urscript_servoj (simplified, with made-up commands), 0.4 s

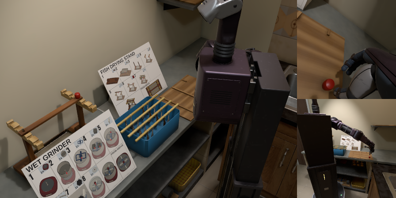R joints 116 143 -129 61 107 -27 -40, -19 -664 85, 0 -1 -100, 62 -79 1, 34, tips 13 16 104, 20 63 106, 6 62 105, -8 34 55, -18 33 50. Torso joints 801. Base. Camera 167 907 1079, 11 -79 -60, -99 -14 1
servoj([2.0282, 2.4906, -2.2549, 1.0703, 1.8683, -0.4780, -0.6912])
rq_move(147)
set_thumb([0.013, 0.016, 0.104])
set_index([0.020, 0.063, 0.106])
set_middle([0.006, 0.062, 0.105])
set_ring([-0.008, 0.034, 0.055])
set_little([-0.018, 0.033, 0.050])
set_torso([0.801])
set_base([0.000, 0.000, 0.0000])

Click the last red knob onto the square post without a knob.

servoj([2.1762, 2.4843, -2.2771, 0.9200, 1.8737, -0.5173, -0.8197])
rq_move(148)
set_thumb([0.013, 0.015, 0.104])
set_middle([0.005, 0.063, 0.105])
set_base([0.000, 0.000, -0.0001])
